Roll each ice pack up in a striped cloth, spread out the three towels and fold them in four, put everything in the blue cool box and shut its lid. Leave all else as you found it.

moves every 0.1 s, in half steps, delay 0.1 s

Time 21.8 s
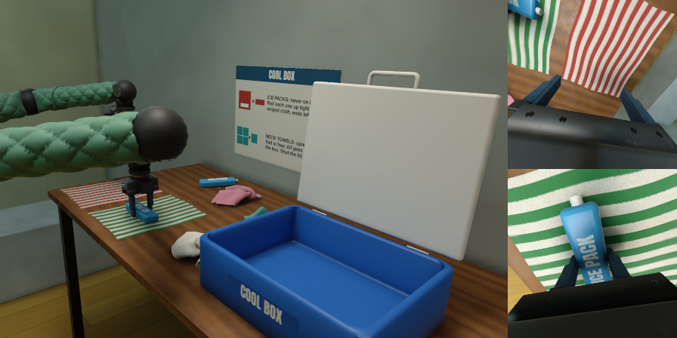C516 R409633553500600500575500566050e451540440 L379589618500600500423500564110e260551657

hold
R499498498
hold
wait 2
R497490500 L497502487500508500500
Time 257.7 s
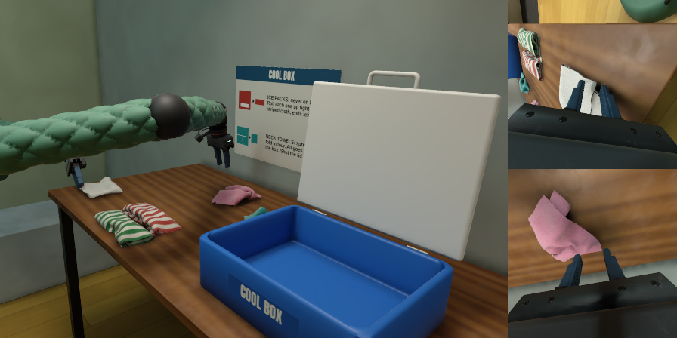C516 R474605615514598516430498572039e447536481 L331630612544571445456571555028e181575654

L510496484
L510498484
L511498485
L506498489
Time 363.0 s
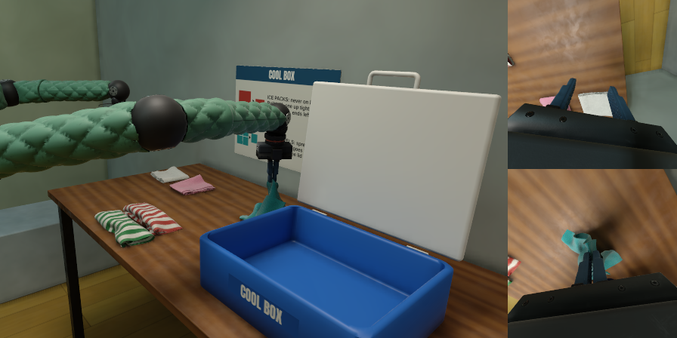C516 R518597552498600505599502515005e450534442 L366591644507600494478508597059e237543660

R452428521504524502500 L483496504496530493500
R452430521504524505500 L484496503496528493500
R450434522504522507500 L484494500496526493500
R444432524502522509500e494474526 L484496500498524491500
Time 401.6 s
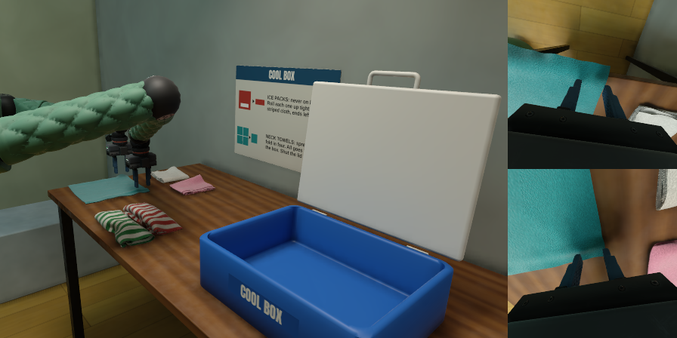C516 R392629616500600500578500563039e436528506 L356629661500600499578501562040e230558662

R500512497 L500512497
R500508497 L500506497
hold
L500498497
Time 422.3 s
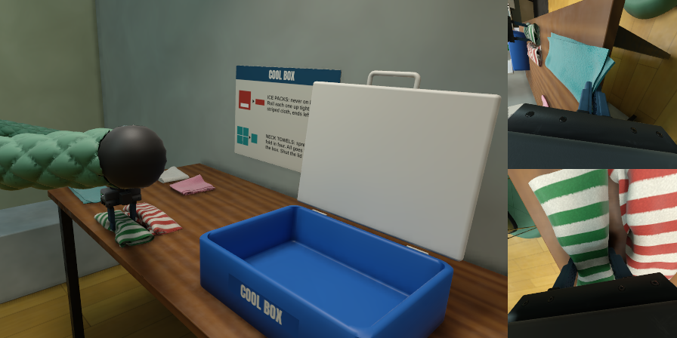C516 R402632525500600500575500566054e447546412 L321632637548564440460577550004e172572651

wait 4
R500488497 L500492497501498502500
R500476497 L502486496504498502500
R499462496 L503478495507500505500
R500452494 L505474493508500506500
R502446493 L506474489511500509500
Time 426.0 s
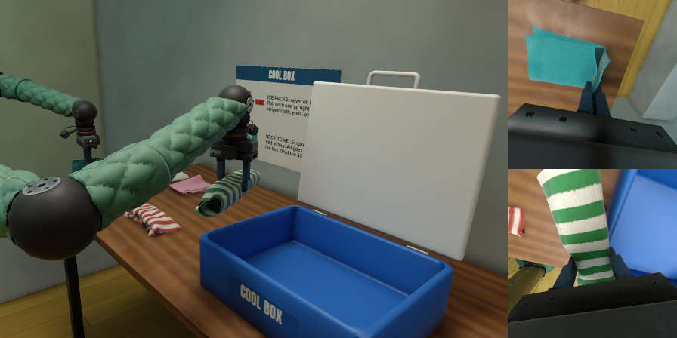C516 R493583480500600500593500464054e431558373 L339609615496600506437492577004e226533658

R566492456499528498500e506488510 L513496481515500511500
R559492455499522498500e505492509 L511500482512500511500
R554496453499518498500e505494509 L511504482512500511500
R552498453499516498500e505492509 L511506482512500511500
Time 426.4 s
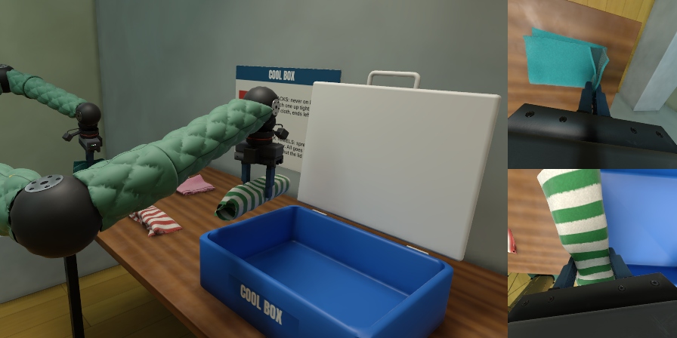C516 R508583470499600500585501447054e431558374 L342609611487598516438479576004e238528656

R550500454502514499500 L513508481513500509500
R549502455502512499500 L511510482513500509500
R547506457500514500500 L511512482512500511500
R547506457499514498500 L510514484512500511500
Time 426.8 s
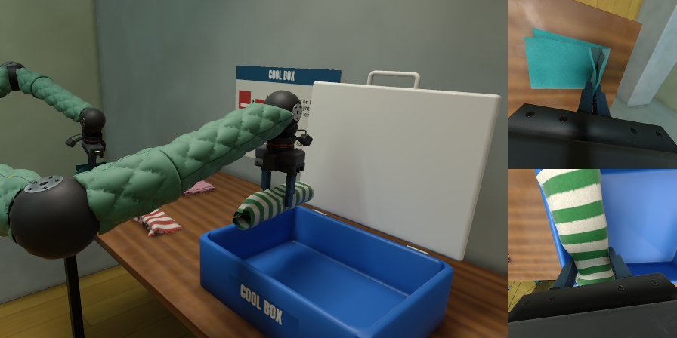C516 R519584461500600501578501438054e431558373 L346612607480595525440468573004e250525654

R544506456499514498500 L510512484512500508500
R543508455499514498500 L511512482512500508500
R540508457502514499500 L511512482509500508500
R531506465502510499500 L510512484509500508500
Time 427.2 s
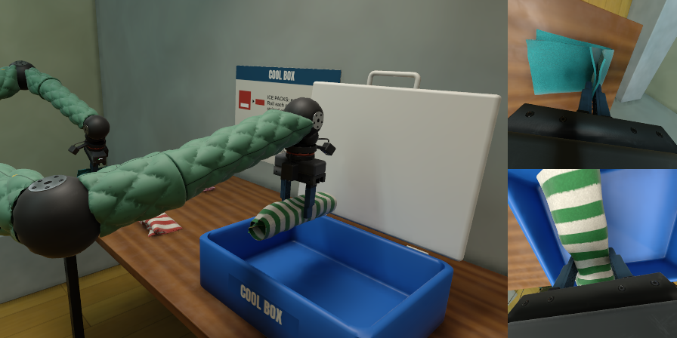C516 R529587451500600500571500430054e432558374 L348615604473591533443457570004e262524651

R520504475500508500500 L510512484508500506500
R508498488 L510514484508502506500
L510516484508502506500
L511516485508500506500
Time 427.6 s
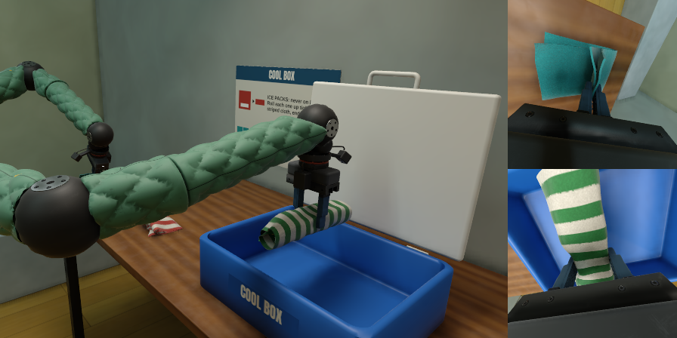C516 R535589445500600500567501426054e432558375 L351618600469587539445450568004e272524647

L509514487508500506500e554504477
L508516485508500506500
R496494498 L508516485510500505500
L508516485507500505500
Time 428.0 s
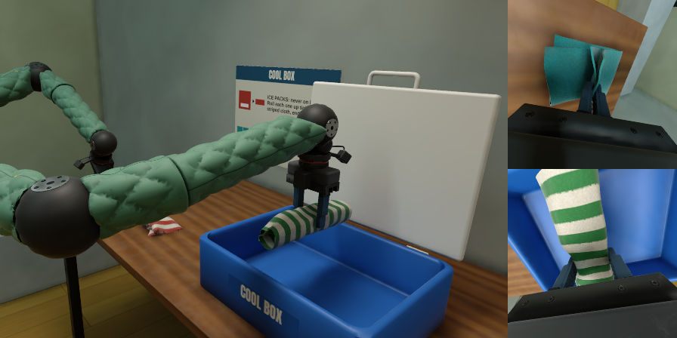C516 R535589446500600500567500426054e432558375 L354622597465583544448444565004e281524643

L508516488507500505500
L505514490505500503500
L503510492503500503500
L500504494501500502500
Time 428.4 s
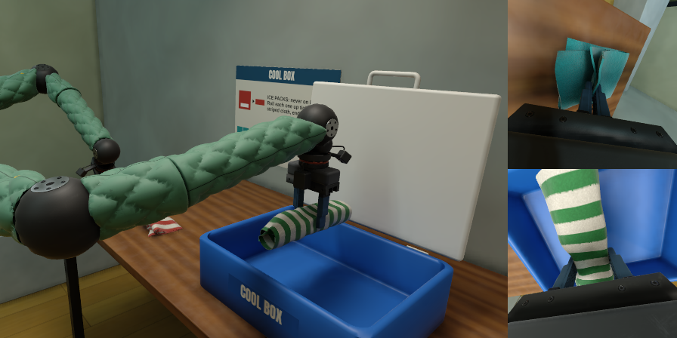C516 R535589445500600500567500426054e432558375 L356626594462579548450439562004e288526640

L499500498
hold
hold
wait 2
R494492502 L496498501
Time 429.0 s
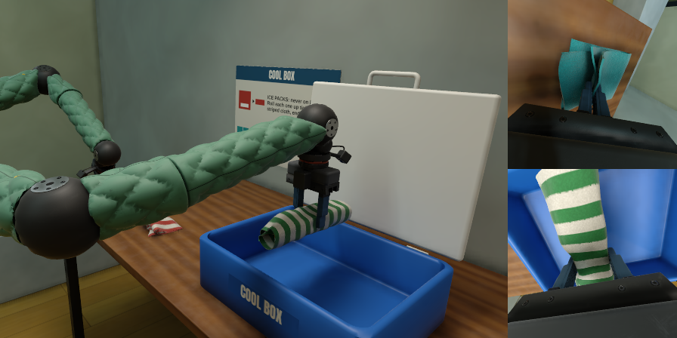C516 R535589445500600500567500426054e432558375 L356627594462579548450439561004e290527640

hold
hold
hold
hold
L500498497503500503500
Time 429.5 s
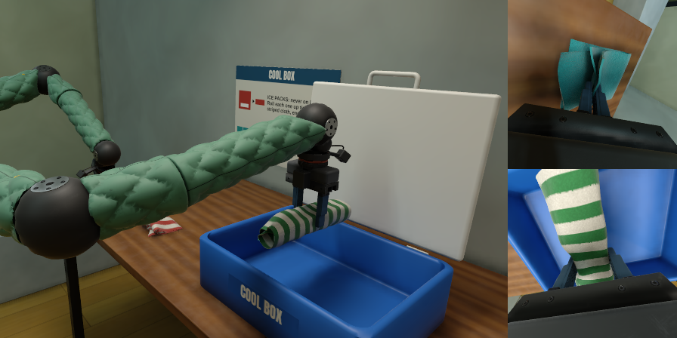C516 R535589446500600500567500426054e432558375 L356627594462579548450439561004e289527640

L503502492507500505500
L505504490507500505500e543496473
L505504490507500505500e543484468
L503502492507500505500e542480466
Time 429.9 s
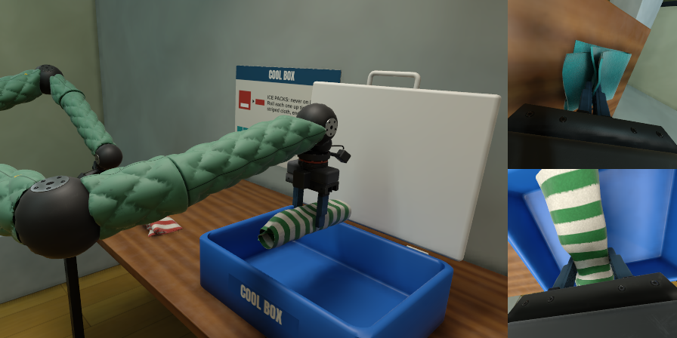C516 R535589446500600500567500426054e432558375 L357628593459576551452435559004e293526637

L502502490507500505500e542486466
Le529488475
hold
hold
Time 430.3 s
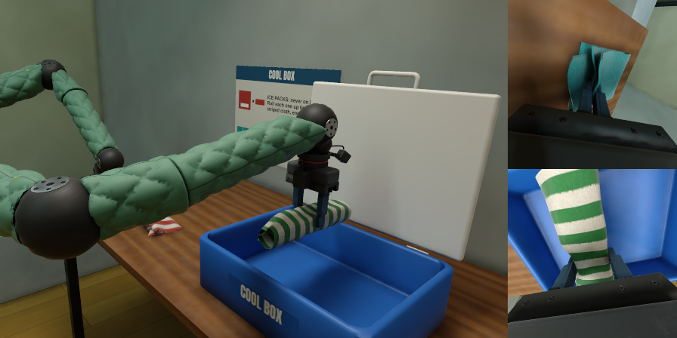C516 R535589446500600500567500426054e432558375 L358629591457573553454432557004e299521632

hold
L499496498500502500510
L500494497500502500513
L500492494
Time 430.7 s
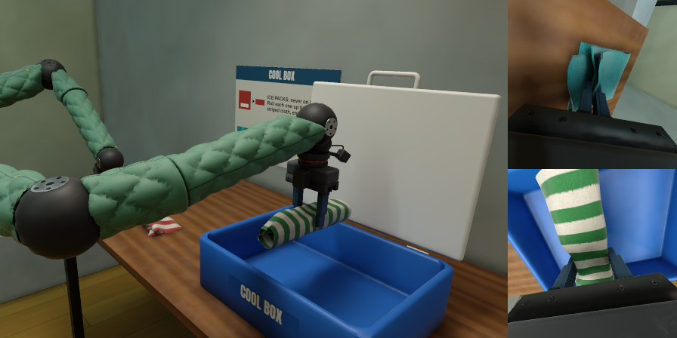C516 R535589446500600500567500426054e432558375 L358629591458573553454432557006e299521632

L502492493500500500504
L506492489
L509492487500500500503
L511490482
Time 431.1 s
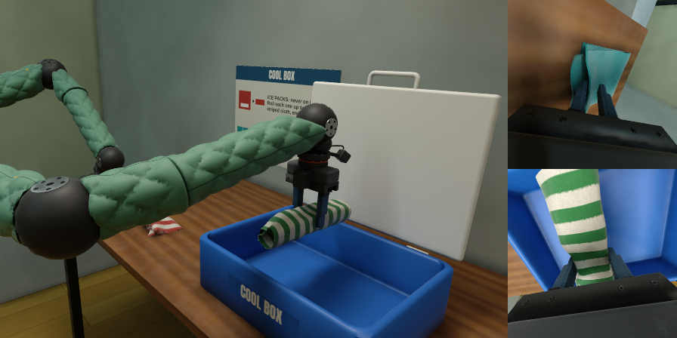C516 R535589446500600500567500426054e432558375 L360627589458573553454432557023e300520631

L511490480500500500503
L511486480499500498500
L511480482496500495503
L511472485492500494500
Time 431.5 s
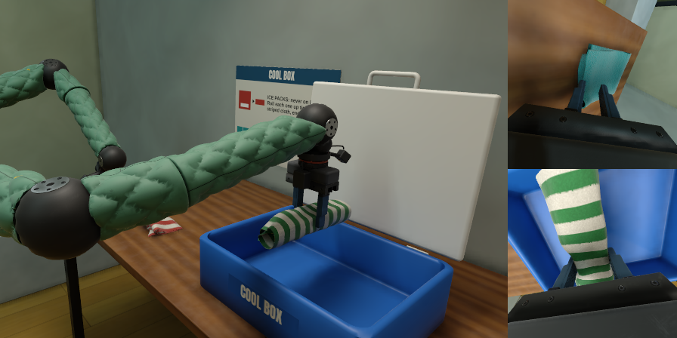C516 R535589446500600500567500426054e432558375 L363625585458574553454432558029e303520629

L508466488491500492507
L503462492485500489500
L497462497483500486510
L491458508480500483500
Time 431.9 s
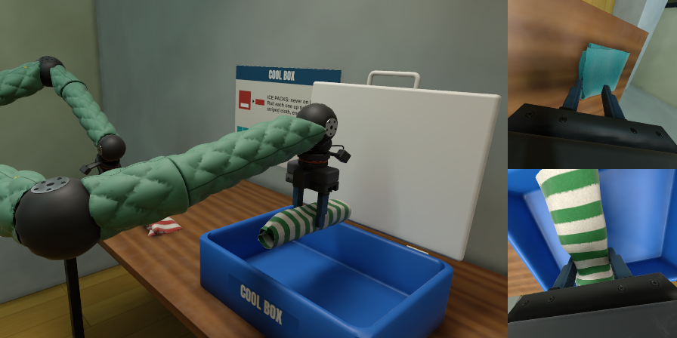C516 R535589446500600500567500426054e432558375 L365619583463581546450441563045e299518631

L485456516477500483509
L478460524476500481500e419502547
L475466527476500481509
L475476527476500481500
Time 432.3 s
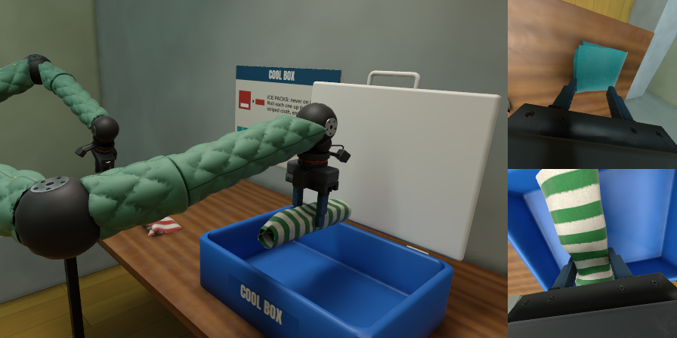C516 R534589446500600500567500426054e432558375 L362611587474591532443459572063e283517640

L475490527476500481508
L477498528479500481500
L474500531479498481508
L471500533477500483500
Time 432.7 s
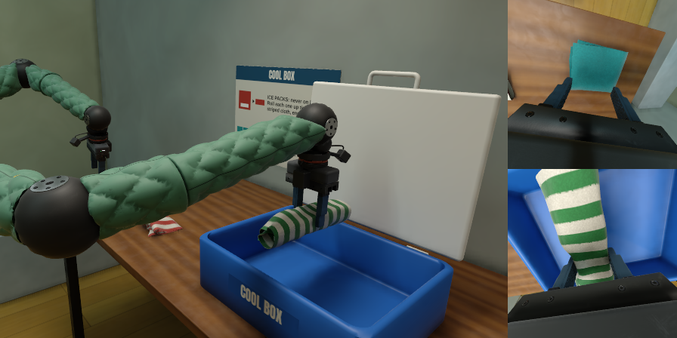C516 R535589446500600500567500426054e432558375 L357609593487598516439479577080e263522650

L469502532478500484504e418542531
L474504531483500486500e436536521
L480500523488500489500
L488500510492500494500
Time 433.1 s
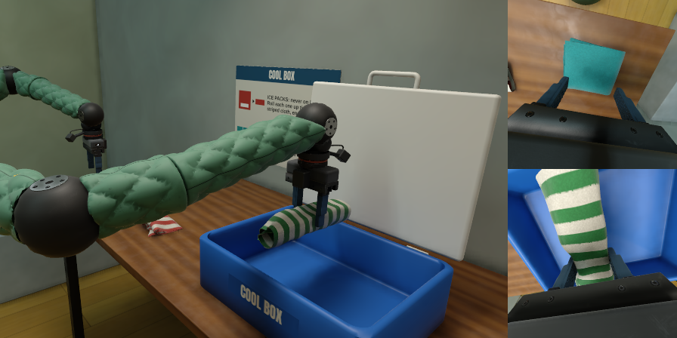C516 R534588446500600500567500426054e432558375 L352610599498600502438497578084e244529656

hold
L499498498500500500500
hold
hold
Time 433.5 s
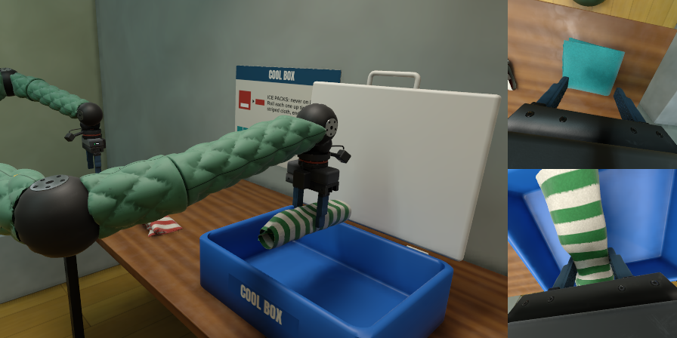C516 R535589446500600500567500426054e432558375 L351610600500600500438500578084e240531657

R497506500
R499520498
R500538497
R503546497
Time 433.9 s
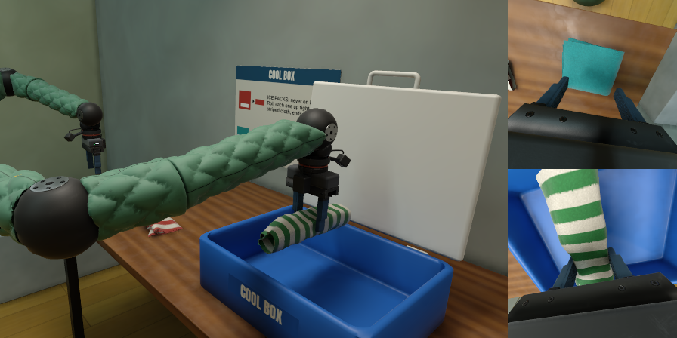C516 R535592446500600500567500426054e432558375 L351610600500600500438500578084e240531657

R502552499 L497498500
R499548498
R497542500
R497540500
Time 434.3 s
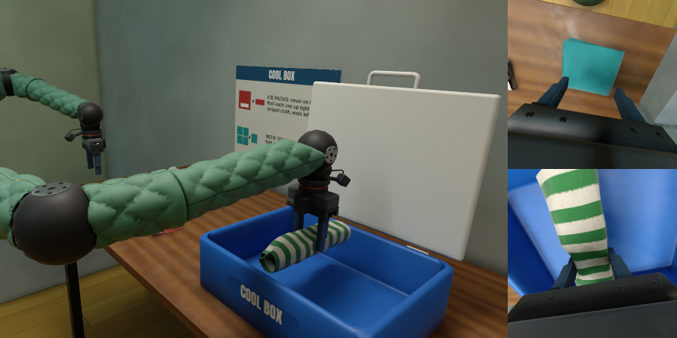C516 R536604445500600500567500426054e431560374 L351610600500600500438500578084e240531657

R497536503
R495534504e506494513
R492530507e506494513
R490528506e506494513
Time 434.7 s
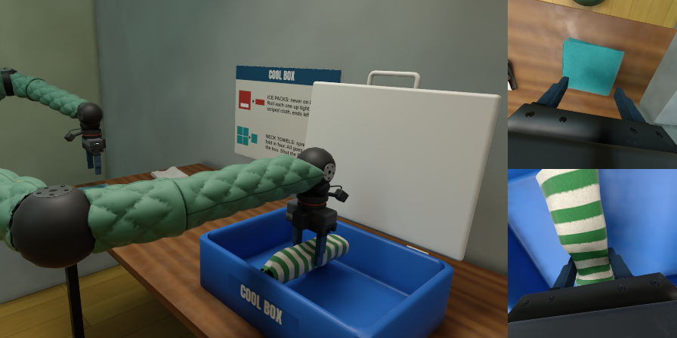C516 R536613446500600500567500426054e431561373 L351610600500600500438500578084e240531657

R488526508499500498500
R488520510
R485514513
R482512513
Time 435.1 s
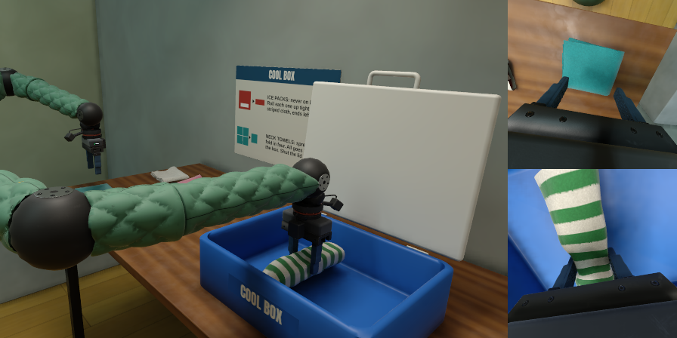C516 R534619448500600500567499426054e431562373 L351610600500600500438500578084e240531657

R480508517
R480506520
R479504521
R477504522
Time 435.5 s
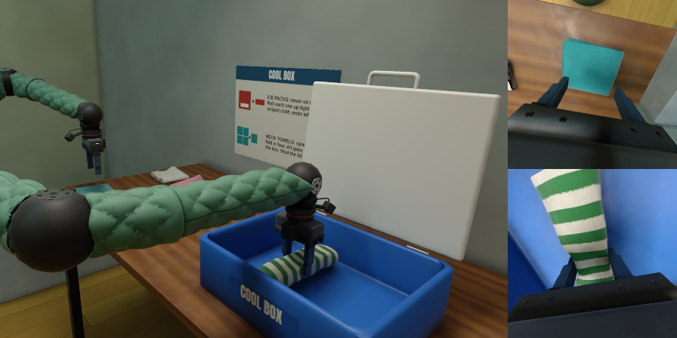C516 R530622452500600500567499426054e431562373 L351610600500600500438500578084e240531657

R476504521
R479504518
R479504518
R480504520
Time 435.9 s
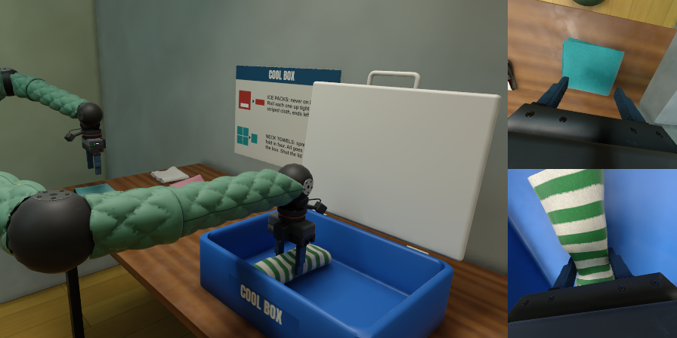C516 R526625456500600500567499426054e430563372 L351610600500600500438500578084e240531657

R480502520
R480502520
R480504517
R480504517
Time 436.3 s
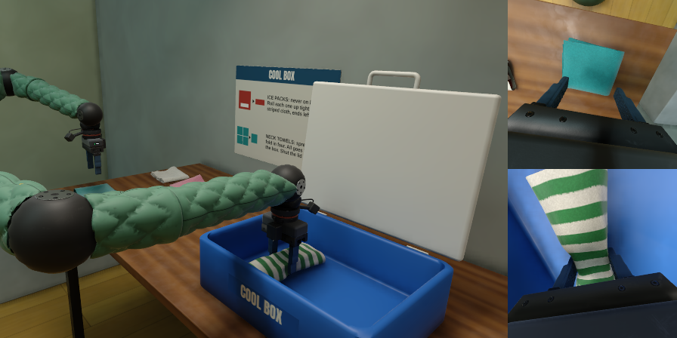C516 R522626460500600500567499426054e431563373 L351610600500600500438500578084e240531657

R482502516
R483502514
R483504514
R485504513
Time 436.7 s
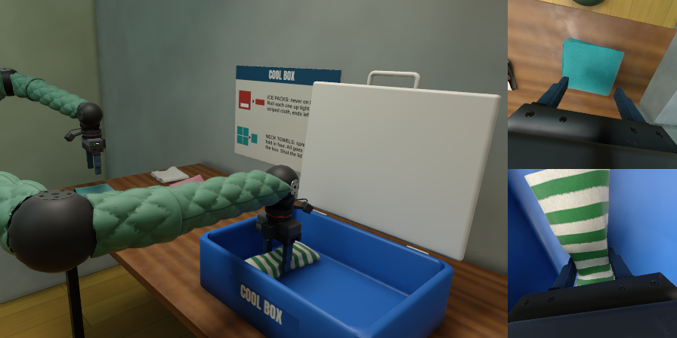C516 R519627464500600500567500426054e431563373 L351610600500600500438500578084e240531657

R486504512
R491506508
R494506502
R496506498500500500500
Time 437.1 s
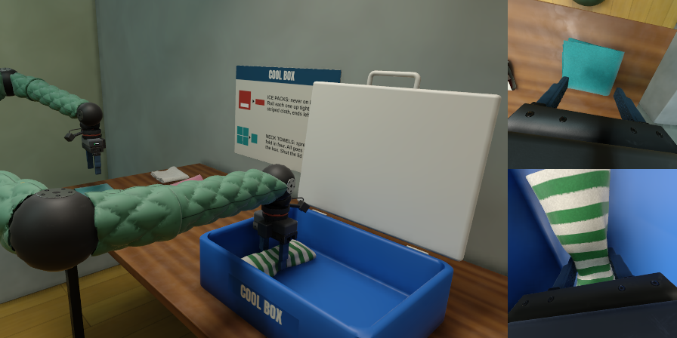C516 R518627466500600500567500426054e431563373 L351610600500600500438500578084e241531657

hold
hold
R497494500500500500500
hold
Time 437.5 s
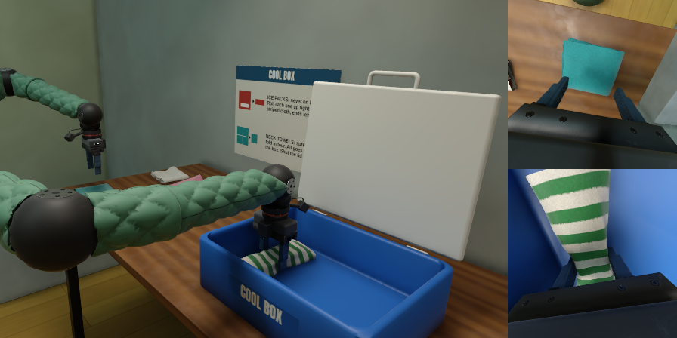C516 R517627466500600501567500426054e431563373 L351610600500600500438500578084e241531657

hold
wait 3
R497494500
hold
hold
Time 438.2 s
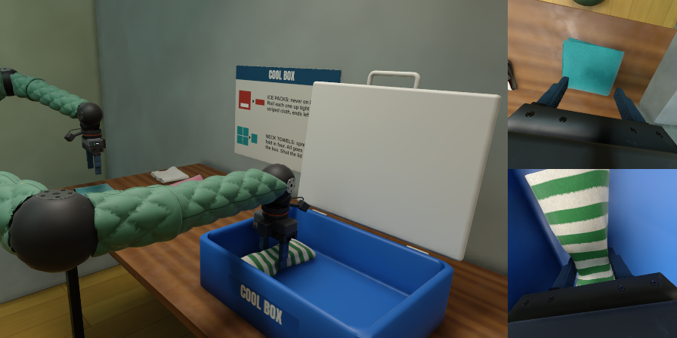C516 R517627466500600501567500426054e431563373 L351610600500600500438500578084e240531657

hold
R496502498
R496506498500500500505
R497506497
R497506497497500500522
hold
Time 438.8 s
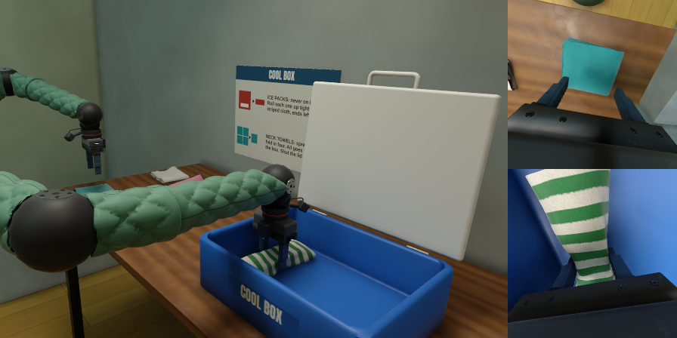C516 R517628466500600501567501426054e431563373 L351610600500600500438500578084e240531657

hold
hold
hold
hold
